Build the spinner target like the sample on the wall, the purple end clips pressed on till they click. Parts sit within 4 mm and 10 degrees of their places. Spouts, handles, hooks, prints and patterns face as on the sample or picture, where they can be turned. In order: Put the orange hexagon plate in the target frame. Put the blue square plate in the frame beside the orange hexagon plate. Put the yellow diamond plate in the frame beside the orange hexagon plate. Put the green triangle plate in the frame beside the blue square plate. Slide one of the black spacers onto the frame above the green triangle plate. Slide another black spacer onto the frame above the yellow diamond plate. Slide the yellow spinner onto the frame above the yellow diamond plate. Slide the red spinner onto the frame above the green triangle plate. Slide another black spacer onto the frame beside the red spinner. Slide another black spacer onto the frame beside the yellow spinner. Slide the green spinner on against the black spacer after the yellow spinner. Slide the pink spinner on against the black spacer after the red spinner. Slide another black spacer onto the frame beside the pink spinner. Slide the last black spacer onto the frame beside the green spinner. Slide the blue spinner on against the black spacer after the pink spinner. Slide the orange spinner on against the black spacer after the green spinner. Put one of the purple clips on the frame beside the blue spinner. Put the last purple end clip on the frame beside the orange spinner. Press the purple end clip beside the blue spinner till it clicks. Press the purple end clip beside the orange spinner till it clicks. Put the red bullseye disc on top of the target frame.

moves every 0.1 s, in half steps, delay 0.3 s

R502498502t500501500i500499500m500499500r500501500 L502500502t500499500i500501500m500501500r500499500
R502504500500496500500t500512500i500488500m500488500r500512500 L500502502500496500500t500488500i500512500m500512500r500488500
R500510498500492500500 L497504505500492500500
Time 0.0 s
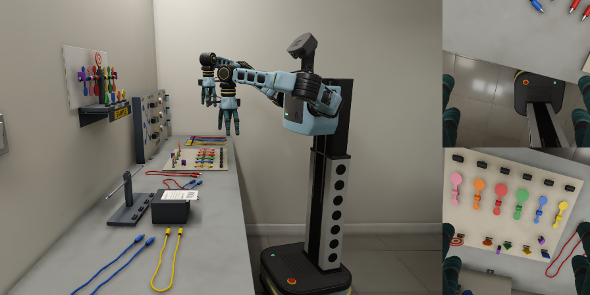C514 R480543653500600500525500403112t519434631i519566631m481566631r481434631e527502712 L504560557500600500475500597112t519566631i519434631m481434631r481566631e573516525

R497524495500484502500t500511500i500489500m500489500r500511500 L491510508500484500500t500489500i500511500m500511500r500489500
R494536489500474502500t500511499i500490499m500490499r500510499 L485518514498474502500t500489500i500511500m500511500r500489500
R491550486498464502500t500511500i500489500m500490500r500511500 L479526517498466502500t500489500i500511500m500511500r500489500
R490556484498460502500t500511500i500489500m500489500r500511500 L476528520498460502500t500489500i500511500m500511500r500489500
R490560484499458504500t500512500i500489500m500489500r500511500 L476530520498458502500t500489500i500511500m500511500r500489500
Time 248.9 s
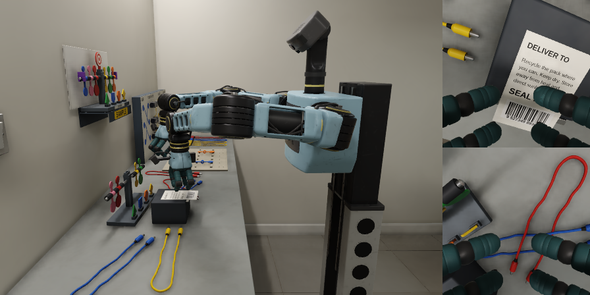C514 R442590542490599495557510582024t519480609i519520609m481520609r481480609e508534594 L465596481500600500466500594025t519521609i519480609m481480609r481521609e505527417

hold
hold
hold
B500499500
B500493496
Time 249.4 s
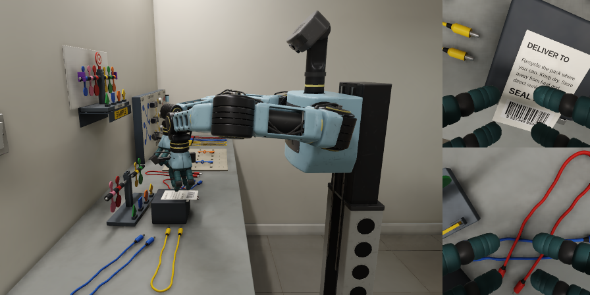C514 R444596542491599494552510585025t519480609i519520609m481520609r481480609e508535594 L465596481500600500466500594025t519521609i519480609m481480609r481521609e505527417

B500481490
B500468483
B500457478
B500449473
B500444471
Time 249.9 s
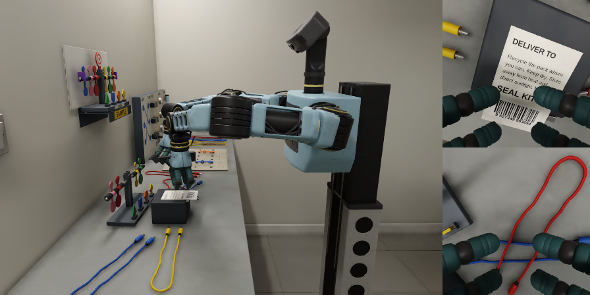C514 R445595552490599496554509584025t519480609i519520609m481520609r481480609e511535604 L465596490500600501468499595025t519521609i519480609m481480609r481521609e503527426

B499443471
B499447473
B500454475
B500463480
B500475487
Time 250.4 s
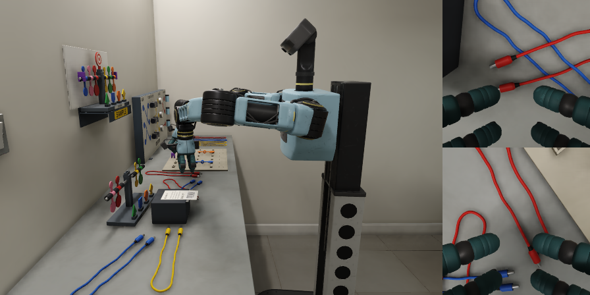C514 R452596597490599495563510577025t519480609i519520609m481520609r481480609e522535640 L465596534500600500478500598025t519521609i519480609m481480609r481521609e496527464

B500488494
B501493496
R502496491 B503485492
B506471485
B508459478
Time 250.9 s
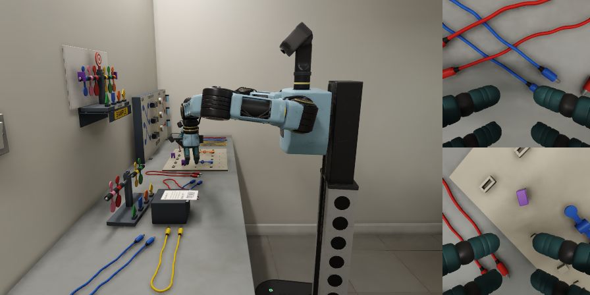C514 R456596615490599496566510574025t519480609i519520609m481520609r481480609e528535655 L466595551500600500483500598025t519521609i519480609m481480609r481521609e495527480

B509450473
B510444470
B511443470
B510447472
B509454475
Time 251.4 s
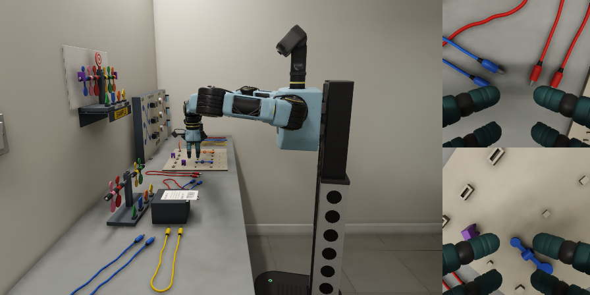C514 R462596649489599497572510569025t519480609i519520609m481520609r481480609e538535683 L467596585500600500491500600025t519521609i519480609m481480609r481521609e489527512

B507462480
B505474486
B502487493
hold
hold
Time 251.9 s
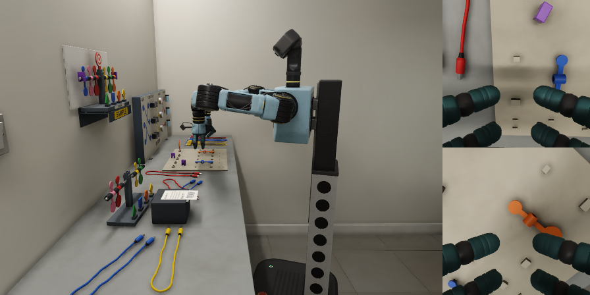C514 R471596683489599497578510562025t519480609i519520609m481520609r481480609e549535710 L470596619500600499499501600025t519521609i519480609m481480609r481521609e486527543

hold
hold
hold
hold
hold
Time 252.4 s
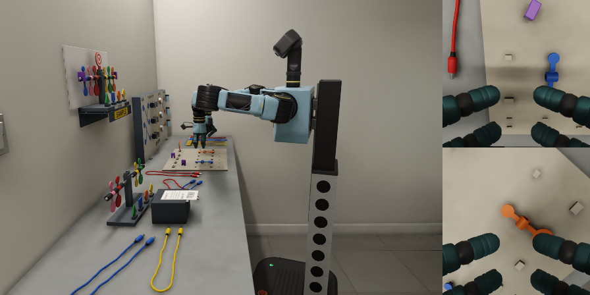C514 R471595683489599498578510562025t519480609i519520609m481520609r481480609e550535711 L470596618500600500500500600025t519521609i519480609m481480609r481521609e486527545

hold
R502502498500494500500 L503506503
R502506500502488500500 L503516514
R502512500502478498500 L506532529
R502516498503468497500 L507544541
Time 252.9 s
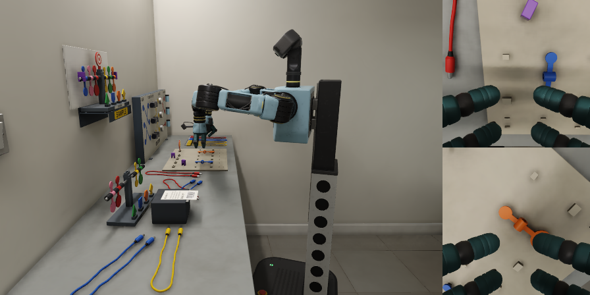C514 R472596683489599498577510563025t519480609i519520609m481520609r481480609e550535711 L470596619500600500500500600025t519521609i519480609m481480609r481521609e486527545

R501518496503460495500 L511552549
R502520498503456495500 L511552549
R503522497503456495500 L508542539
R503522497503456495500 L506528527
R501522496503456497500 L505516513
